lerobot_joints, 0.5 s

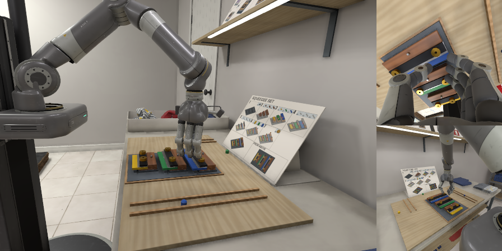R joints -27 42 -50 106 25 61 56, 581 -107 94, 0 1 -100, -43 -90 -1, 31, tips 0 -29 176, 30 26 178, 0 26 178, -30 26 178. Torso joints 734. Base. Camera 449 -776 341, 16 96 -23, 99 -16 4
{"j1.pos": -26.5, "j2.pos": 42.1, "j3.pos": -50.2, "j4.pos": 105.9, "j5.pos": 25.1, "j6.pos": 60.8, "j7.pos": 55.8, "grip.pos": 21, "thumb_x.pos": 0.0, "thumb_y.pos": -28.7, "thumb_z.pos": 176.0, "index_x.pos": 30.3, "index_y.pos": 25.9, "index_z.pos": 178.1, "middle_x.pos": 0.0, "middle_y.pos": 26.1, "middle_z.pos": 178.1, "ring_x.pos": -30.3, "ring_y.pos": 25.7, "ring_z.pos": 178.1, "t1.pos": 733.7, "forward.pos": 0.0, "left.pos": 0.0, "turn_left.pos": 0.0}

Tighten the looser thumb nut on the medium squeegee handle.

{"j1.pos": -15.5, "j2.pos": 34.0, "j3.pos": -34.1, "j4.pos": 108.7, "j5.pos": 12.6, "j6.pos": 52.9, "j7.pos": 7.3, "grip.pos": 21, "thumb_x.pos": 0.0, "thumb_y.pos": -28.3, "thumb_z.pos": 175.9, "index_x.pos": 30.3, "index_y.pos": 26.1, "index_z.pos": 177.9, "middle_x.pos": 0.0, "middle_y.pos": 26.8, "middle_z.pos": 178.3, "ring_x.pos": -30.3, "ring_y.pos": 25.5, "ring_z.pos": 178.0, "t1.pos": 734.1, "forward.pos": 0.0, "left.pos": 0.0, "turn_left.pos": 0.0}
